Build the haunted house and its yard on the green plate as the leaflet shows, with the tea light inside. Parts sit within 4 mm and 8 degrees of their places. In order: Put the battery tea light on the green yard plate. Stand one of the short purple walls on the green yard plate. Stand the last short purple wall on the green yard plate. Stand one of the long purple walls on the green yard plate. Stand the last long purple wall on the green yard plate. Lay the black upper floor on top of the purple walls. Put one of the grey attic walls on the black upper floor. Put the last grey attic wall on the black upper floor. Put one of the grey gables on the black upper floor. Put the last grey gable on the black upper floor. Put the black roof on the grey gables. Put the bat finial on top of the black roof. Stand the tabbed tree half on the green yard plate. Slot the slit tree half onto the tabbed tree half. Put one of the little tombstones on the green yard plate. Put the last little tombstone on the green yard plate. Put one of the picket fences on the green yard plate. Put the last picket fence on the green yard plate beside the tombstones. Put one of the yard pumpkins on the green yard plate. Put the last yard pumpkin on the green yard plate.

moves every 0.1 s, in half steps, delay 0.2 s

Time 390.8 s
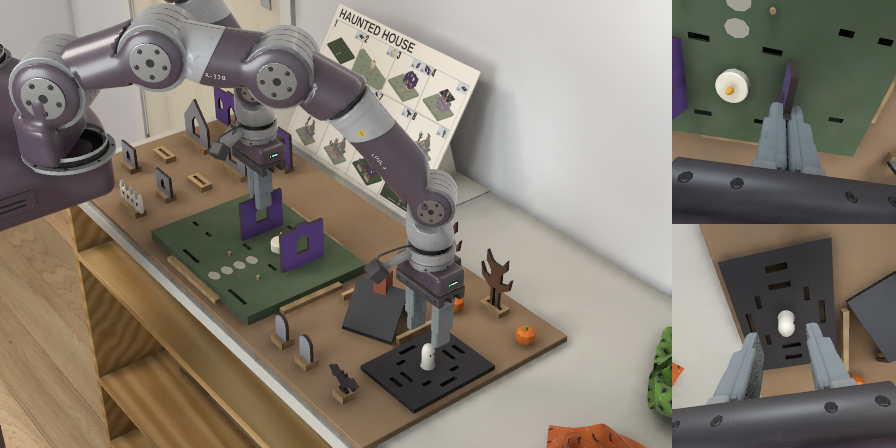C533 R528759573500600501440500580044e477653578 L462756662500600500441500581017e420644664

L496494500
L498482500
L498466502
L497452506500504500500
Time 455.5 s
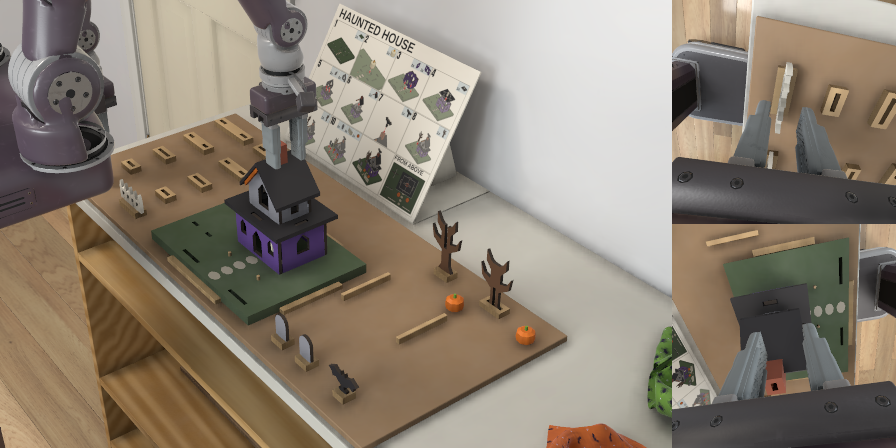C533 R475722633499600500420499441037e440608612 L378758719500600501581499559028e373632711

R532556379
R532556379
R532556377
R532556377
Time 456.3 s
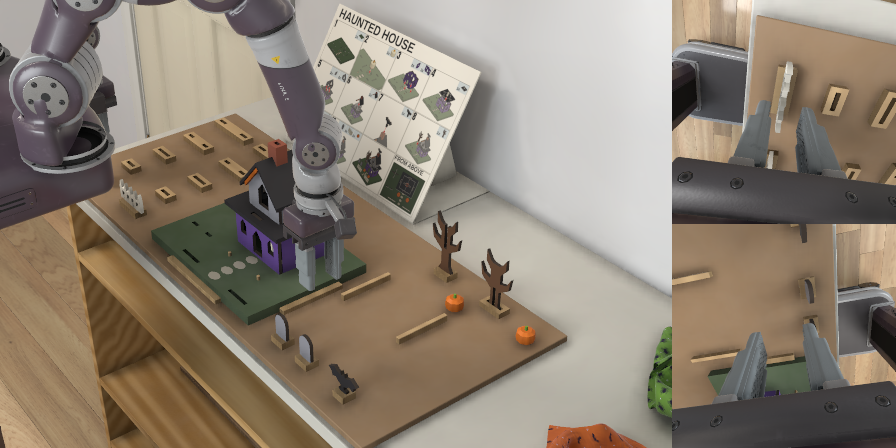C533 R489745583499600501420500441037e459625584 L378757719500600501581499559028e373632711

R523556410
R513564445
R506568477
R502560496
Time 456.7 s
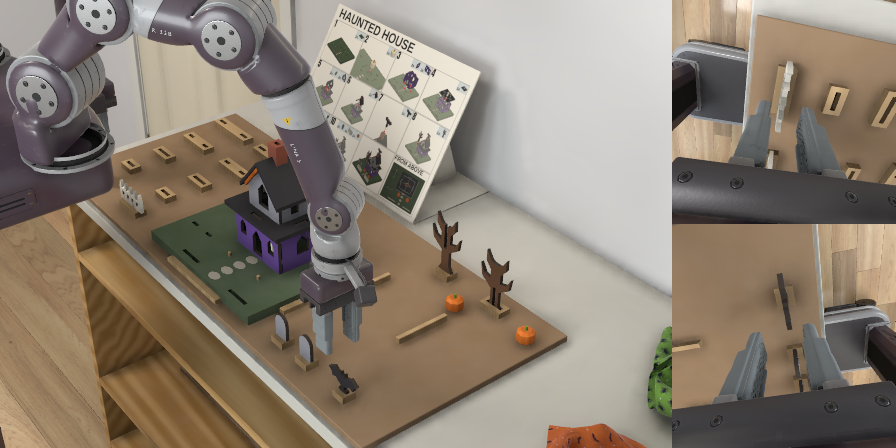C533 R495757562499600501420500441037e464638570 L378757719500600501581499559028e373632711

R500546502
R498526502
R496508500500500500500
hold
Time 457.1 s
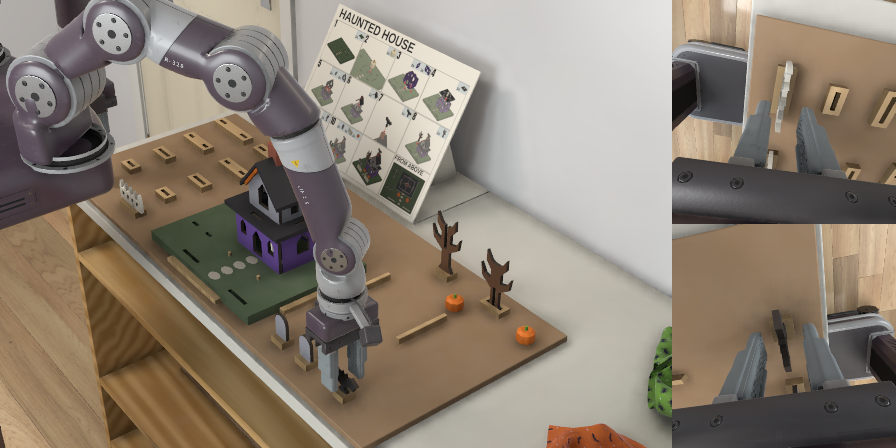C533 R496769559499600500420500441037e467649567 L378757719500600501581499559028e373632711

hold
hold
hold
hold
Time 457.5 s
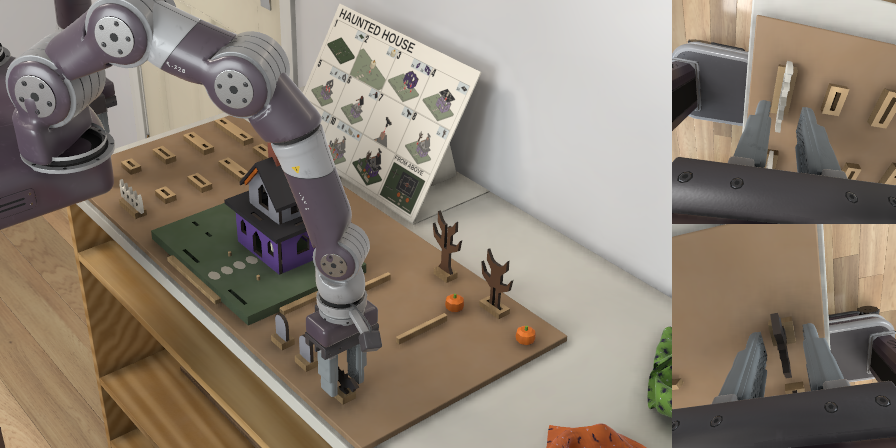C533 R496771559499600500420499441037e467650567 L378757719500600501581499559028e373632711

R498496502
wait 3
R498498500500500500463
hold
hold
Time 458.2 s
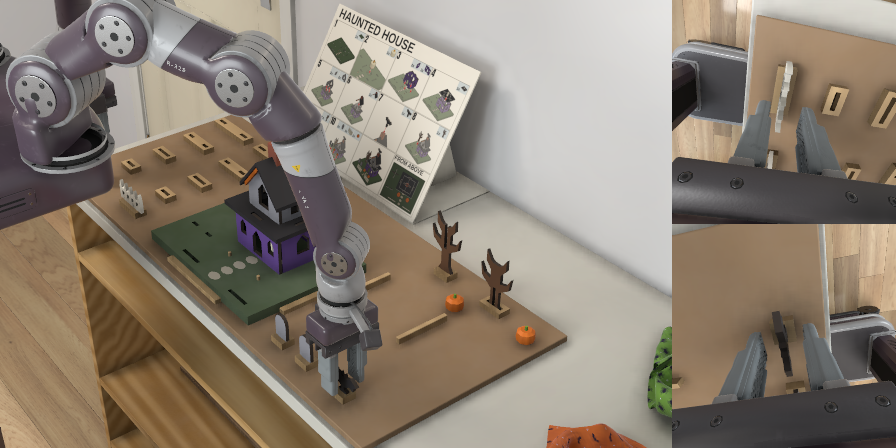C533 R496770559499600500420499441037e467650567 L378757719500600501581500559028e373632711

hold
hold
hold
R496490498
R496474498
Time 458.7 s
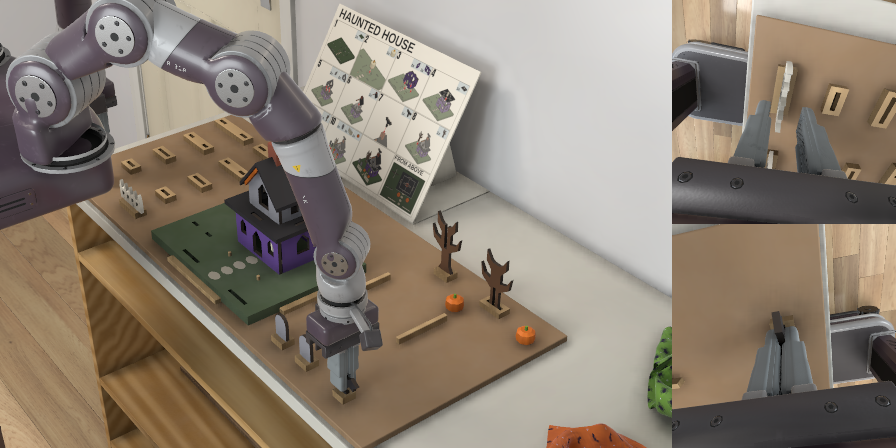C533 R496770559499600500420499441006e467650567 L378757719500600501581500559028e373632711

R495446508
R488416527
R482402554
R475404580
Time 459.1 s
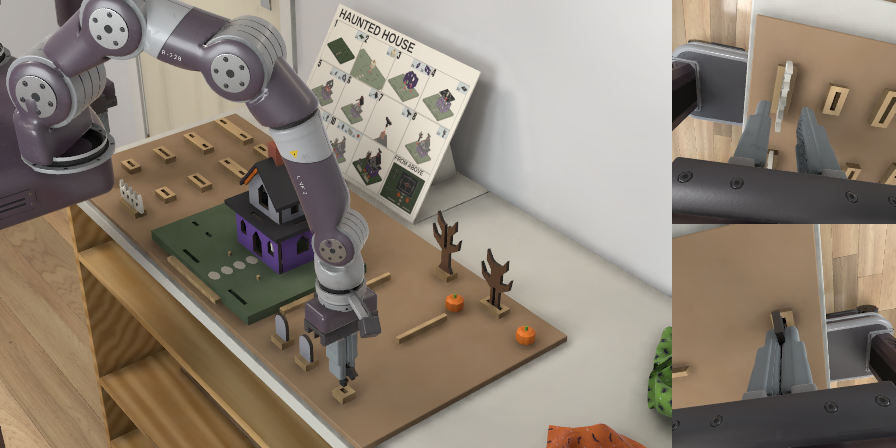C533 R496763560500600500419500441006e466645568 L378757719500600501581500559028e373632711

R470418599
R467428609
R465434613e458440572
R465436613e452446570
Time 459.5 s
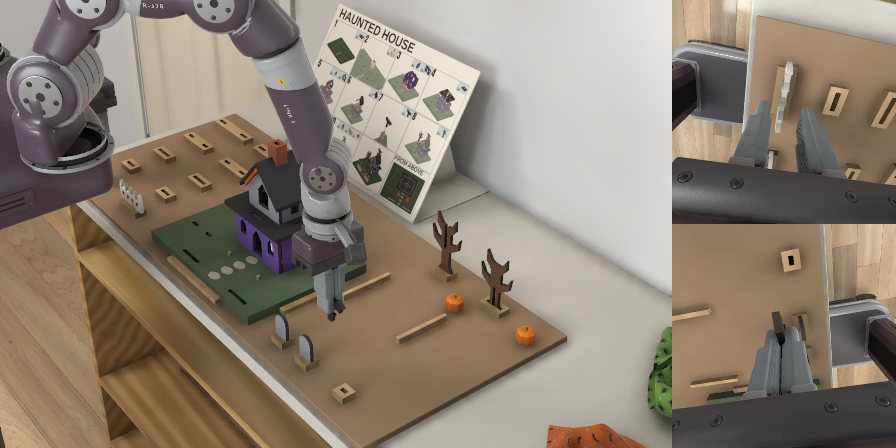C533 R491745577500600499420499441006e460627579 L378757719500600501581500559028e373632711

R463436613
R463436613502500500500
R466436615
R468436615
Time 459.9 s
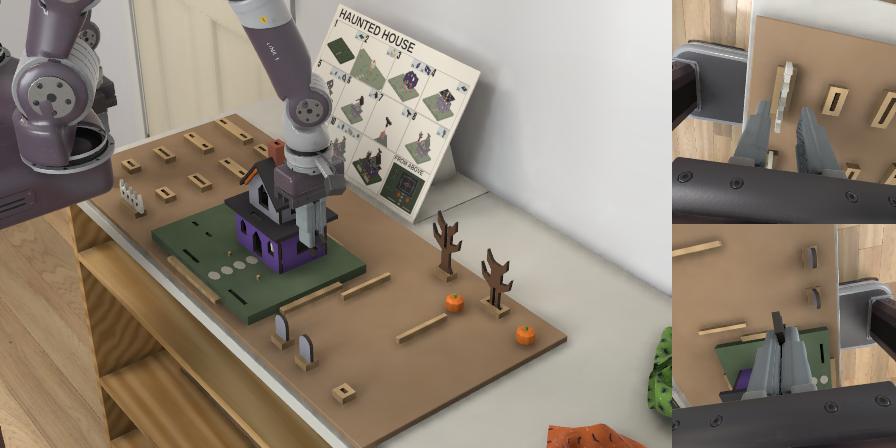C533 R484732600500600499420499441006e451615594 L378757719500600501581499559028e373632711

R467438613
R465438613
R466438615
R468440615
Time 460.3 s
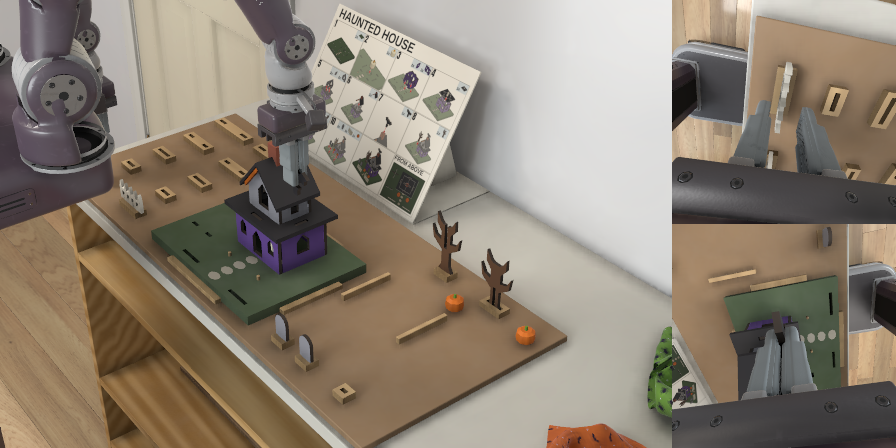C533 R477719623500600499420500440006e440607605 L378758719500600501581500559028e373632711

R469456605
R473478587
R481504558
R490522527
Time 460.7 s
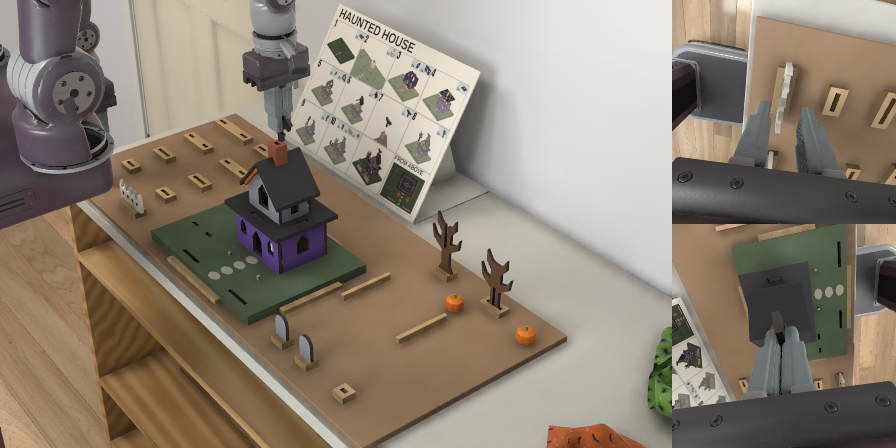C533 R470709646500600499420499440006e433602614 L378758719500600501581499559028e373632711

R497524506
hold
R498502498502500500500
R498498498
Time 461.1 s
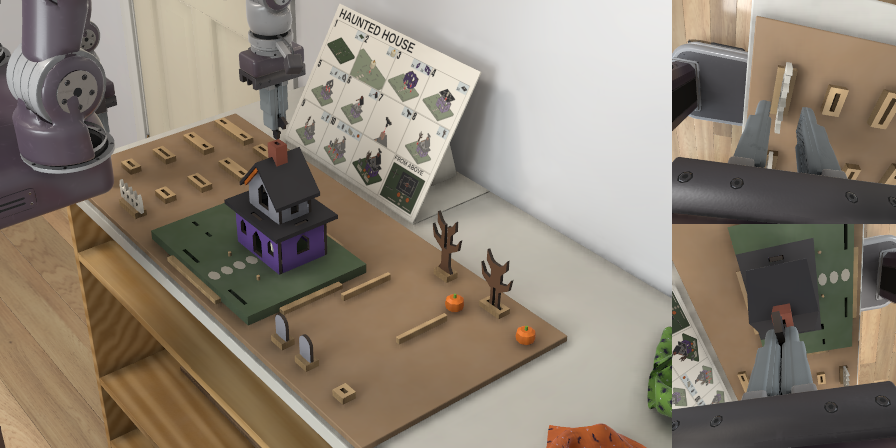C533 R469713651499600500420499440006e433605618 L378758719500600501581500559028e373632711

hold
R500500500
R500506498
R500510498
R498510498
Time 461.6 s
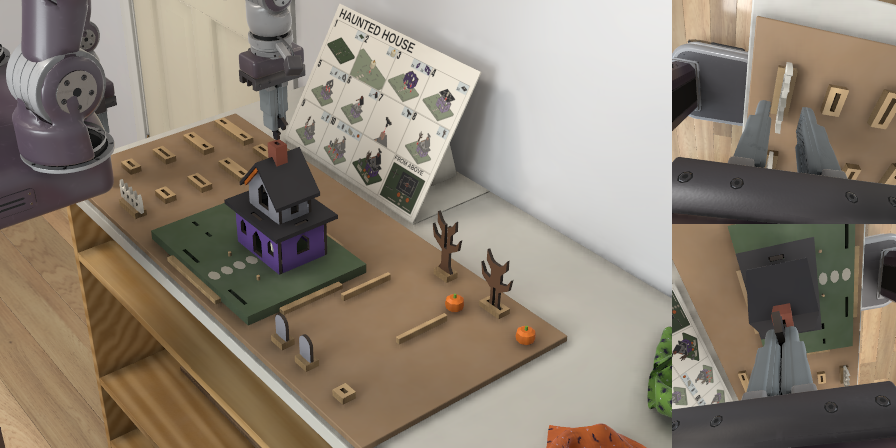C533 R469713651499600500420500440006e434605618 L378758719500600501581499559028e373632711

R498514498
R498518498
R498516498
R500508498
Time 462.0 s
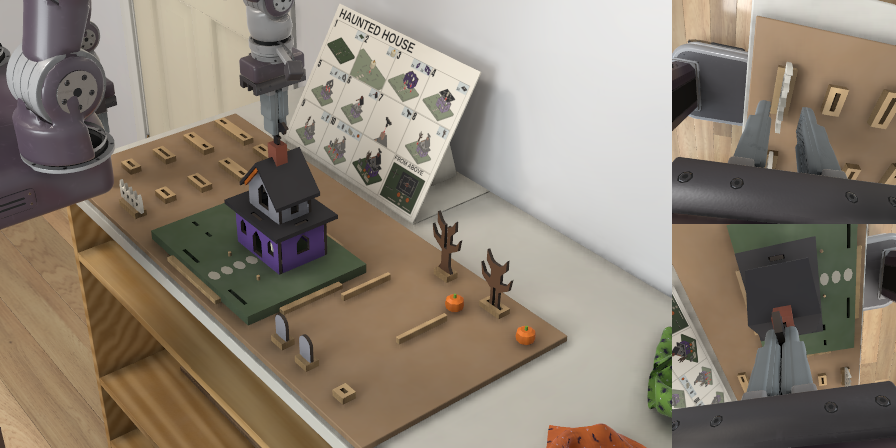C533 R469715651499600500420500440006e435606619 L378758719500600501581499559028e373632711

hold
hold
R498500498500500500522 L491498511
R498496498 L478498526
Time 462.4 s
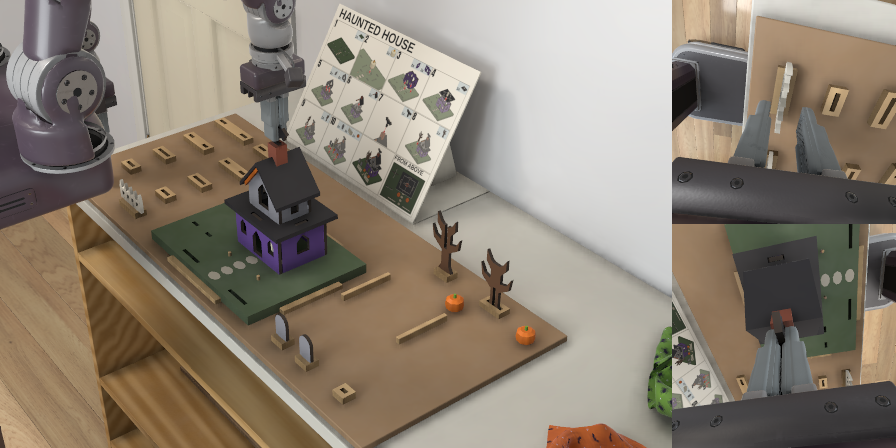C533 R469717651499600500420500440006e436608620 L378758719500600501581499559028e373632711

R500480498 L458498550
R500460500 L442498571
R506444501 L429498586
R512440503 L427498590
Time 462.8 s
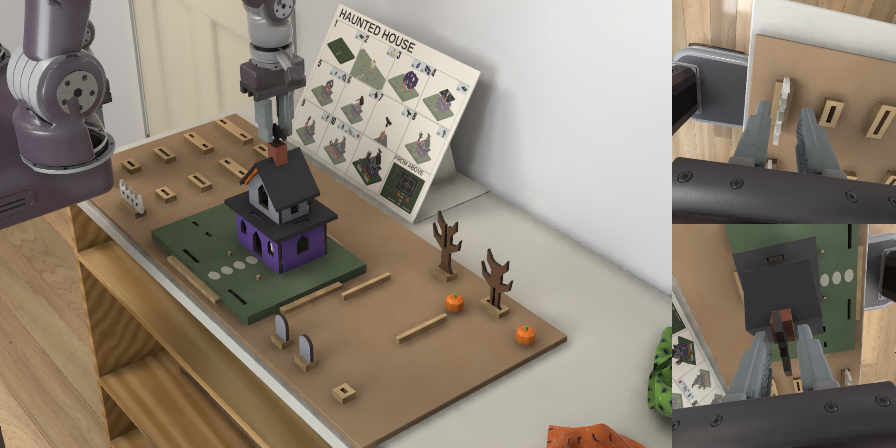C533 R469716651499600500420499440028e435607620 L374757725500600501581499559028e369631717

R521462506 L444498571
R525492508 L464498547
R527510506 L477498534
R529512506 L480496530
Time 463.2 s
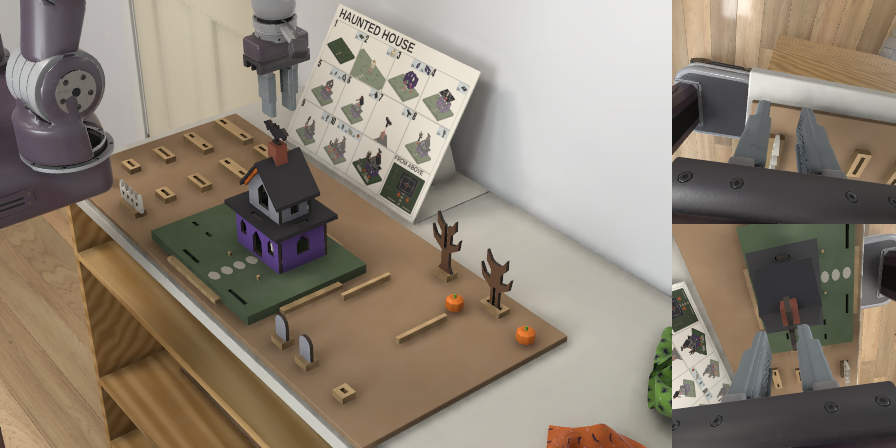C533 R471706653499600500420500440028e433603617 L360757742500600500581500559028e358632733

R527512506 L478496528
R527512508 L474498528
R548536516 L474498528
R577568528 L476498528
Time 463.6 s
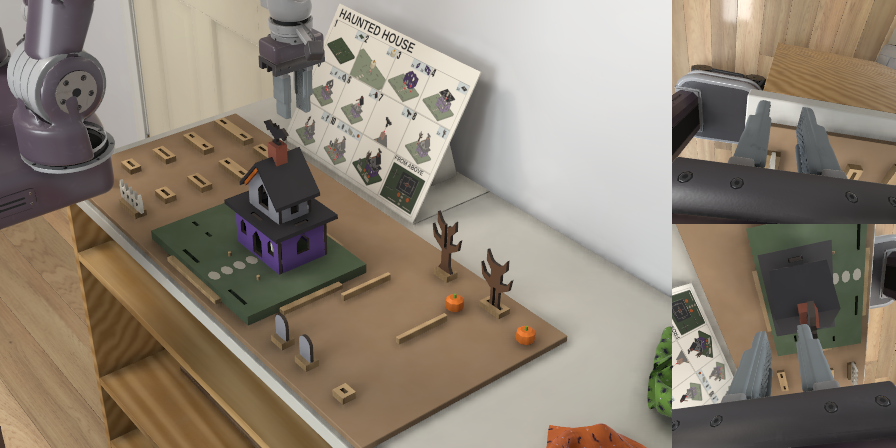C533 R477708655499600500420499440028e437606619 L355757748500600501581500559028e354632738

R595590534e576604540 L486498523e486504501
R599598534 Le493508493
R593594530
R589582529
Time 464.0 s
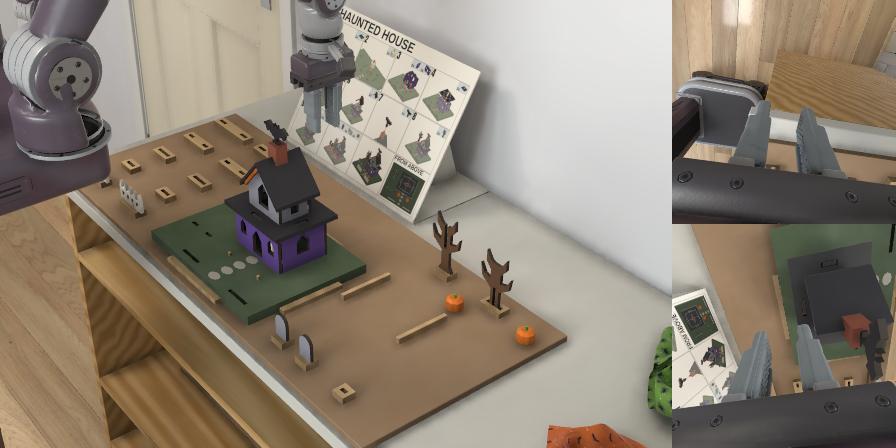C533 R491720660498600500420498440028e450619627 L350757754499600502581500559028e350632742

R570564522e548592522 Le500500500
R547546514e533566515
R525524508e517536507
Re504514502
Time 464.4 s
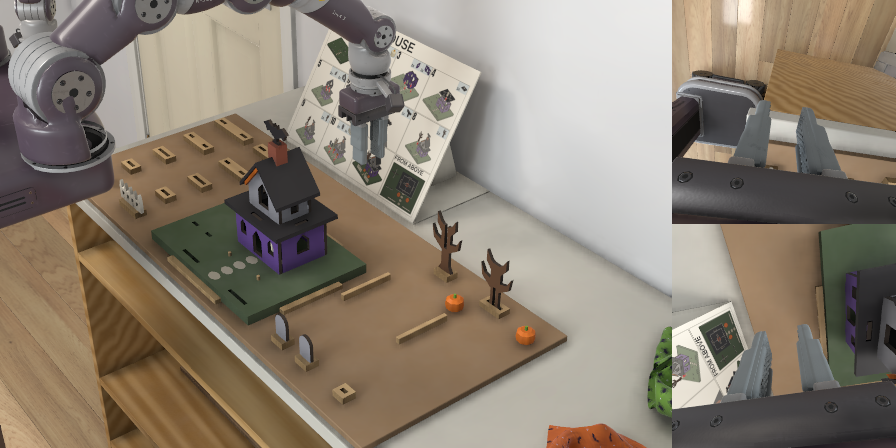C533 R508738667498600500420498440028e462644632 L351757754500600501581500559028e349632740

hold
hold
hold
hold
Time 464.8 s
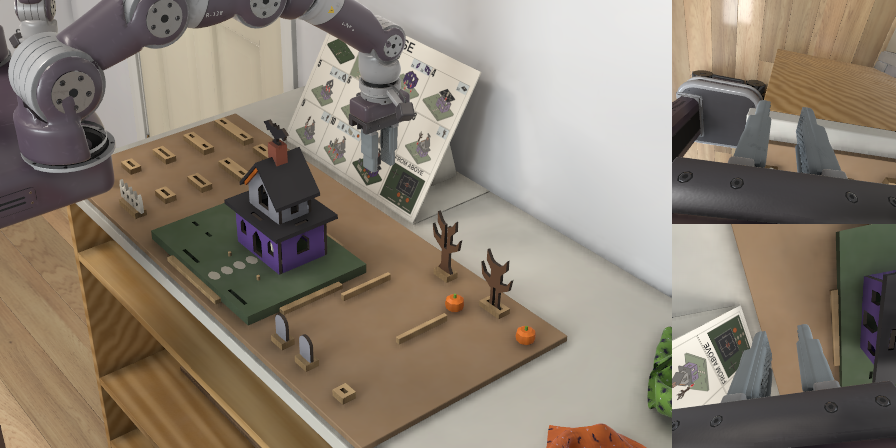C533 R511741668499600500420499440028e464648632 L351757754500600500581500559028e349632740

R502498498
R504498496 L502498496
hold
hold
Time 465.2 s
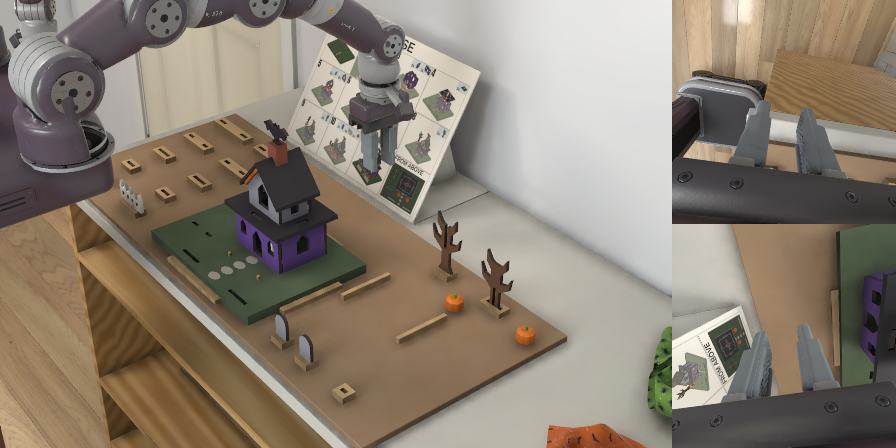C533 R512741668499600500420499440028e464648632 L351757754500600500581500559028e349632740

hold
B500498500
B501489500
B501474500
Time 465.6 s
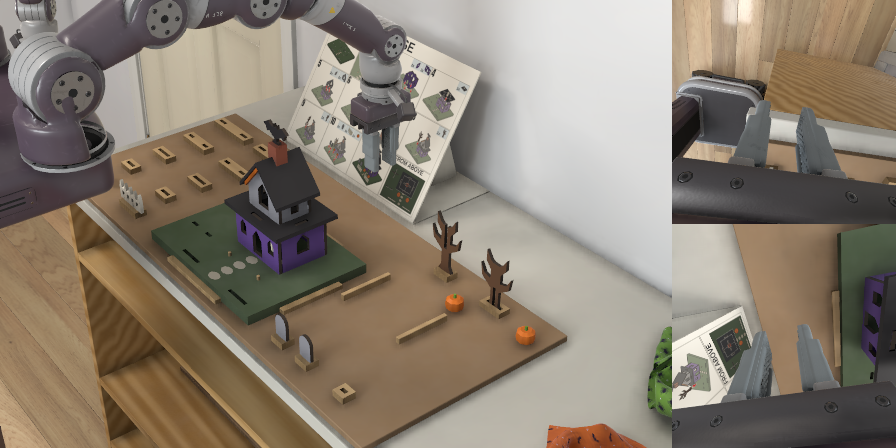C533 R512741668499600500420500440028e464648632 L351757754500600500581500559028e350632740

B501459500
B502448500
B503441500
B502439500
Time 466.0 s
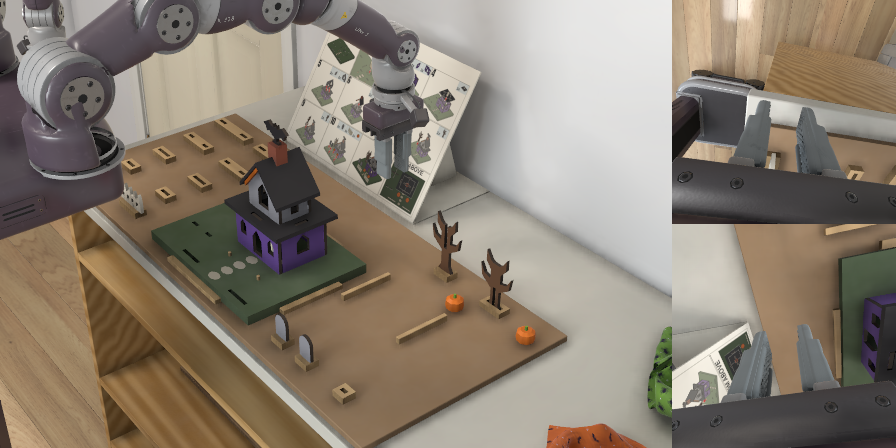C533 R519741659499600500420499440028e470649625 L358758745500600500581500559028e356632733

B502442500
B502450500
B502462500
B501476499
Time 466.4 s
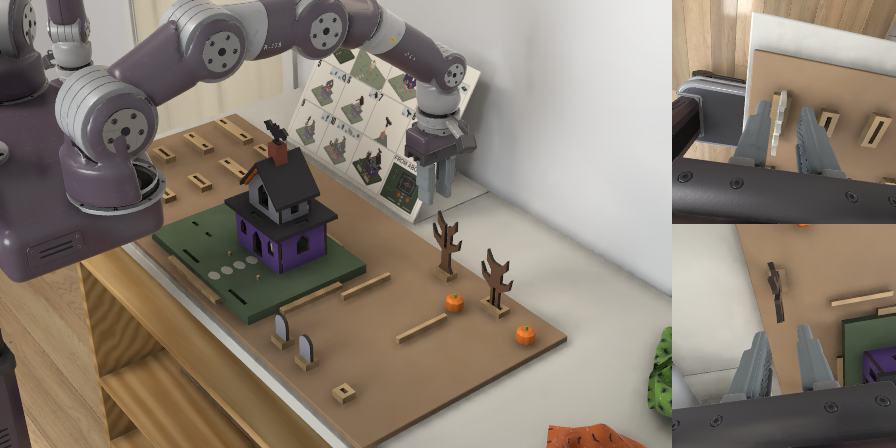C533 R535741639499600501420499440028e485648606 L374757725500600501581500559028e371632714

hold
hold
hold
R496498500
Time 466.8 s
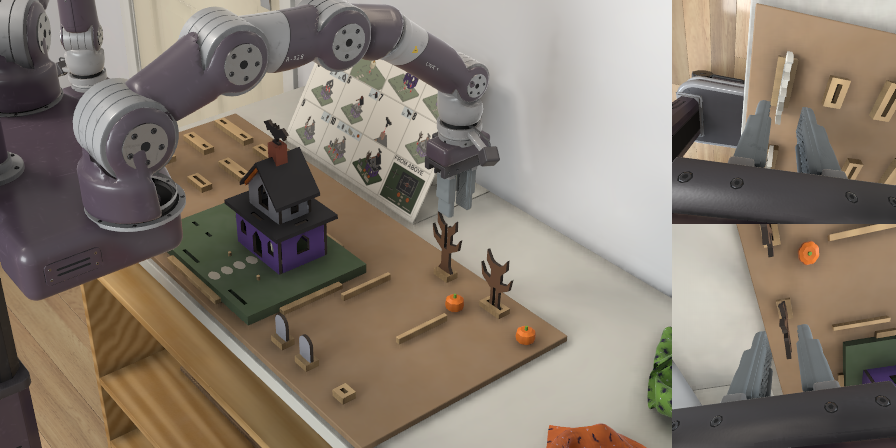C533 R541741631499600501420499440028e492648597 L380757718500600501581500559028e378632705

hold
hold
hold
hold
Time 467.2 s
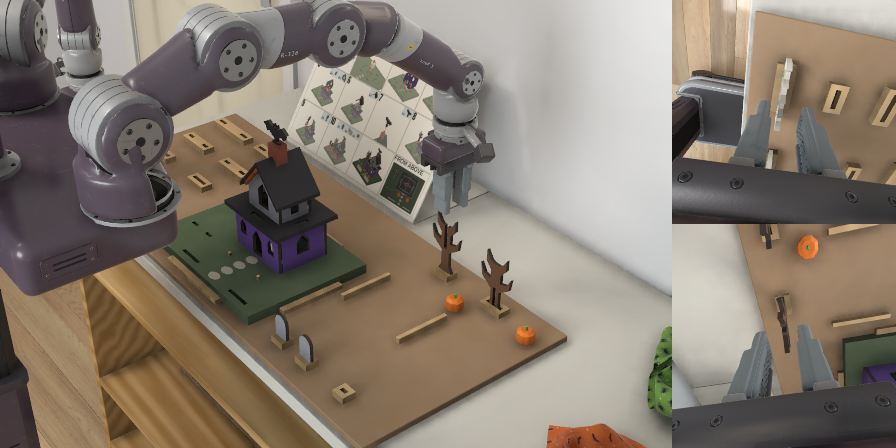C533 R540741632499600500420499440028e492648597 L379757719500600500581500559028e378632705

hold
hold
R494508504
R493520511
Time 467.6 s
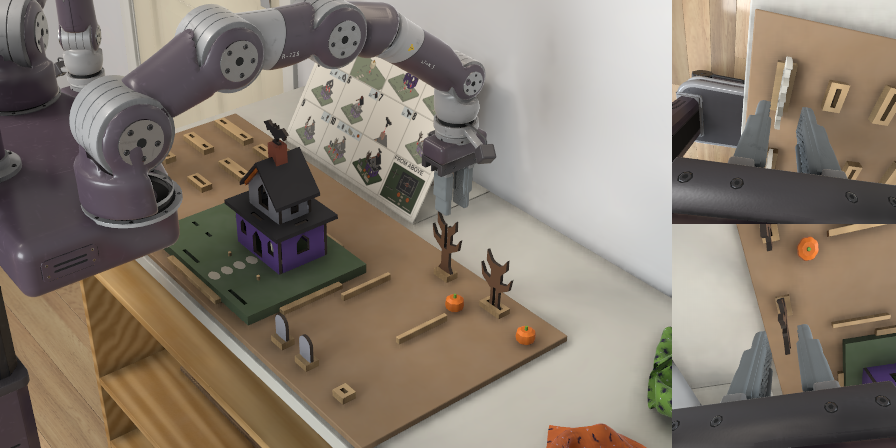C533 R540741632499600500420499440028e492648597 L379757719500600500581500559028e378632705

R493544509e505534512 Le504500500
R496562502
R498560498
R500542496
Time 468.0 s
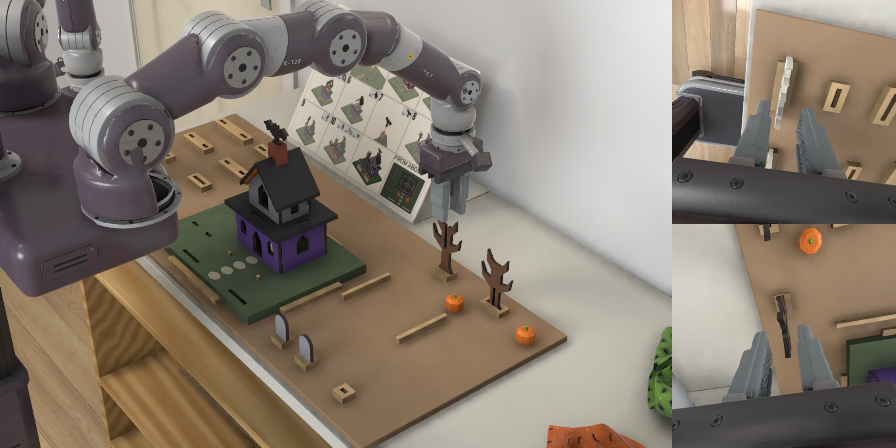C533 R539747634499600500420499440028e492652599 L379757718500600500581500559028e378632705

R500520498
hold
R500498498
hold
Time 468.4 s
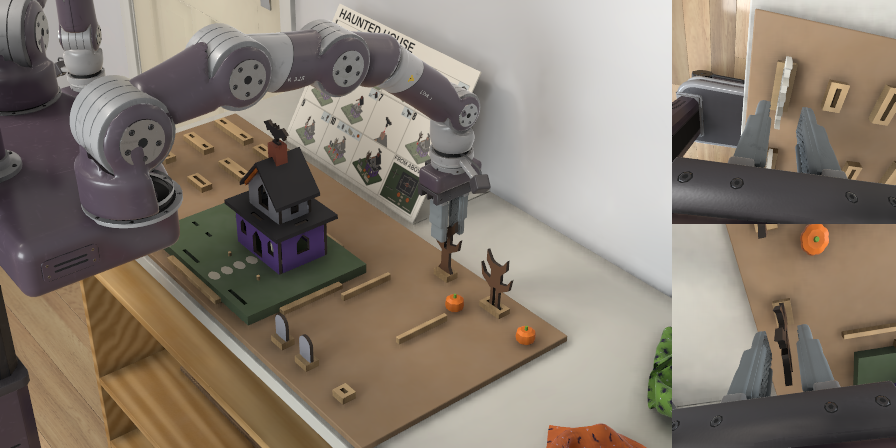C533 R539755634499600500420499440028e493660599 L379757718500600500581500559028e378632705

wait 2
R498498496
hold
R498498496
hold
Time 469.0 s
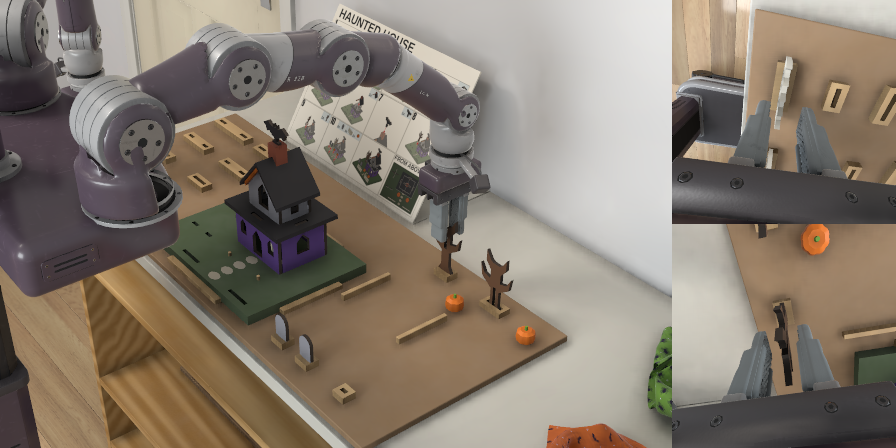C533 R539755634499600500420499440028e493660599 L379757719500600500581500559028e378632705

hold
R500498496500500500472
hold
hold
hold
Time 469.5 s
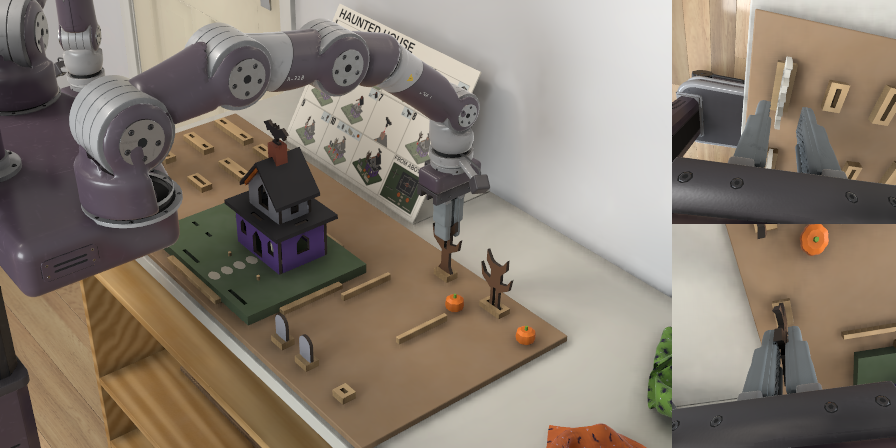C533 R539755634499600500420499440005e492660599 L379757719500600500581500559028e378632705

R498496498
R500482498
R496464500
R481444508
R460434521
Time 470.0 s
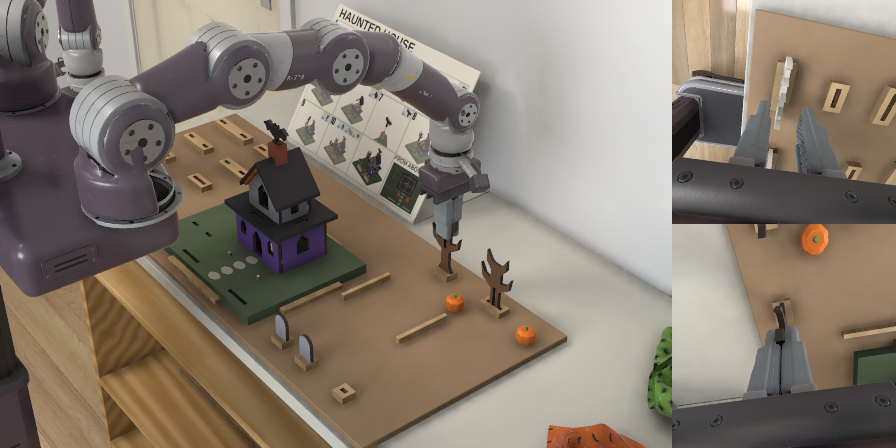C533 R539754634499600500420500440006e492659599 L379757719500600500581500559028e378632705

R431438540
R406448556
R395458565
R393462567
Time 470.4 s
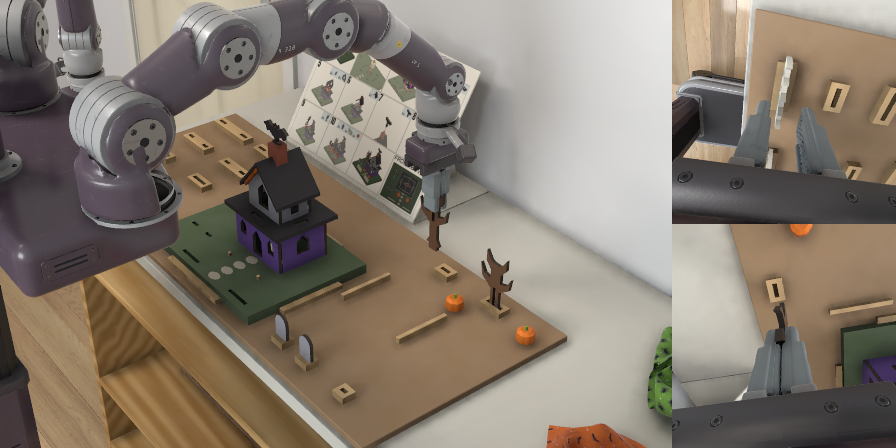C533 R531742639500600501420500440006e488645602 L379757718500600500581500559028e378632705

R391464565
R391462565502500502500
R393462565
R393462565
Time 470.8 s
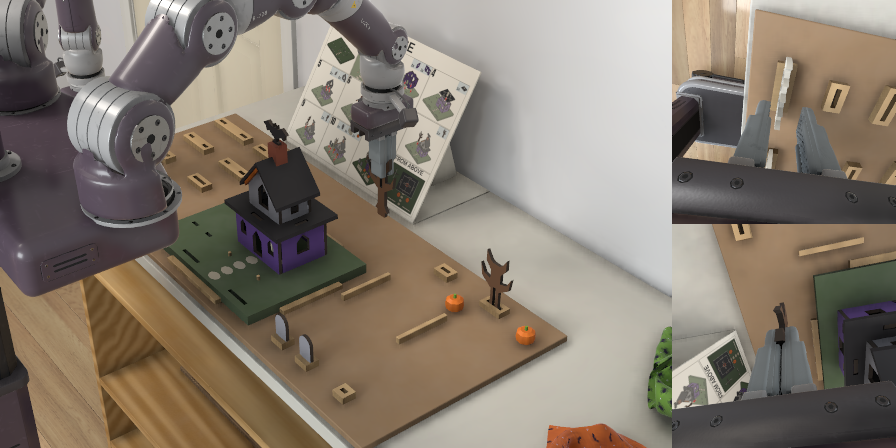C533 R509734653500600500420500440006e475635609 L379757719500600500581500559028e378632705

R391464565
R389472564
R385486564
R384506558
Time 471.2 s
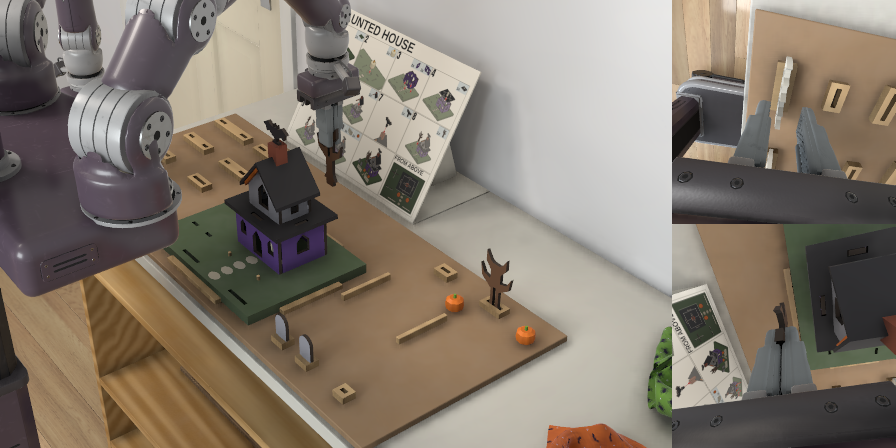C533 R487727666500600500420500441006e462629615 L379757719500600500581500559028e378632705

R390534549
R401560540
R428586528502500500500
R457596516
